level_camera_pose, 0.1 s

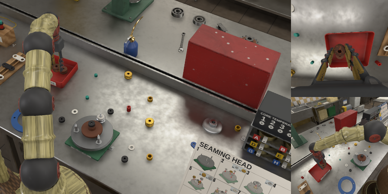R -374 1377 1467, 0 100 -1, -92 0 39, 40. Base. Camera 1467, 4 73 68, 100 -5 0
R406844617500600499408500539040 B500500500

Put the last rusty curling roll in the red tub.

R406845617500600500408500539032
